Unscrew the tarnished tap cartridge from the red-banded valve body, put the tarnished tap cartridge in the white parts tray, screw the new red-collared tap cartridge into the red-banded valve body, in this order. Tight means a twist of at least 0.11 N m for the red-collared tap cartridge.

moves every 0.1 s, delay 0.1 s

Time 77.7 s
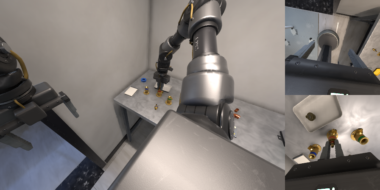C543 R535629399500600500551499414016e556510364 L438570285500600500562500578110e416480225

R500500500501559500500
R500500500501559500500
R500500500500560500500
R500500499500559500500
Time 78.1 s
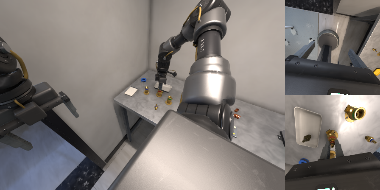C543 R535629400500600499480500402016e562514364 L438570285500600500562500578110e416480225

R500500499500559500500
R500500499500559500500
R499500499500560500500e511510501
R499500499500560500500
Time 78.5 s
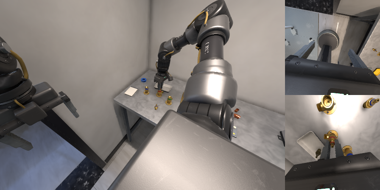C543 R535629400500600499414500449016e568519365 L438570285500600500562500578110e416480225

R499500499500559500500
R499500499500559500500
R499500499500560500500
R499500499500559500500
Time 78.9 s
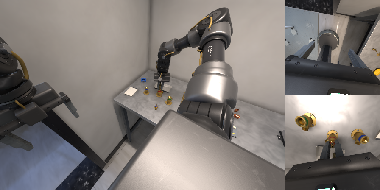C543 R535629400500600500408500540016e572524365 L438570285500600500562500578110e416480225

R499500499500559500500
R499500499500559500500
R499500499500559500500
R499500499500559500500
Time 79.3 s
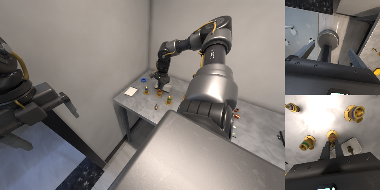C543 R535629400500600500458500591016e576529365 L438570285500600500562500578110e416480225

R499500499500560500500
R499500499500559500500
R499500499500559500500
R499500500500559500500
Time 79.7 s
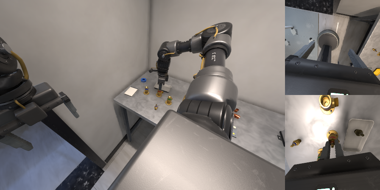C543 R535629399500600500539500592016e578534365 L438570285500600500562500578110e416480225

R499500500500559500500
R499500500500554500500
R499500500500547500500
R499500500500536500500
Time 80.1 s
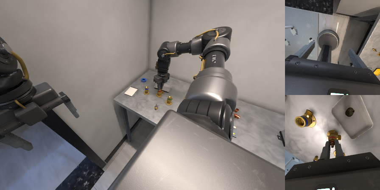C543 R535630399500600500591500541016e579536365 L438570285500600500562500578110e416480226

R499500500501526500500
R499500500501515500500
hold
hold
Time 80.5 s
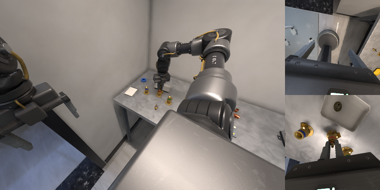C543 R535630400500600500599499516016e580537365 L438570285500600500562500578110e416480226

hold
R499500500500510500500
R499500500500521501500
R499500500500527501500
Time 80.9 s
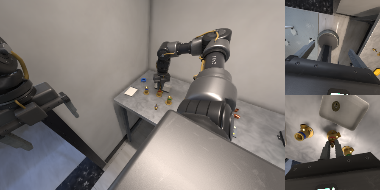C543 R535630400500600500600500503016e580538365 L438570285500600500562500578110e416480226

R499500500500526500500
R499500500500516500500
R499500500500507500500
hold
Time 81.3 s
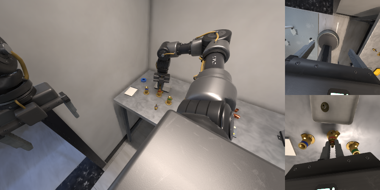C543 R535630400500600500598500480016e580538366 L438570285500600500562500578110e416480226

hold
R499500500500500500529
hold
hold
hold
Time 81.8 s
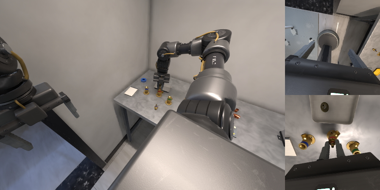C543 R535630400500600500598500479034e580538366 L438570285500600500562500578110e416480226

hold
hold
R501498500
R500492500
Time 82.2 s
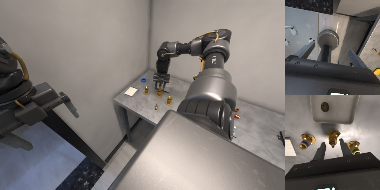C543 R535629400500600500598500479045e580538366 L438570285500600500562500578110e416480226

R500484499e500487497
R499474499e500475494
R500466500e499472493
R500461500e497467491
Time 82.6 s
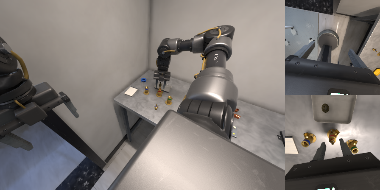C543 R535622399500600500598500479045e580530363 L438570285500600500562500578110e416480225

R500460499e496466490
R500465499e497472491
R500473500e497478492
R500485500e497486495
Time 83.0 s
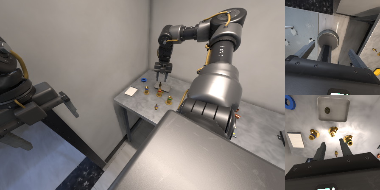C543 R535607399500600500598500479045e578519360 L438570285500600500562500578110e416480226

Re498494498
hold
hold
hold
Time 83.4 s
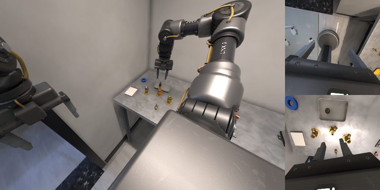C543 R535604399500600500598500479045e578517359 L438569285500600500562500578110e416480225

hold
hold
hold
hold
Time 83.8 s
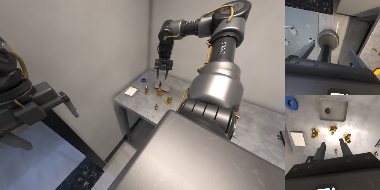C543 R535604399500600500598500479045e578517359 L438569285500600500562500578110e416480225

hold
hold
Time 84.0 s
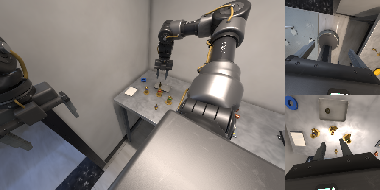C543 R535604399500600500598500479045e578517359 L438569285500600500562500578110e416480225

hold
R500499500
done
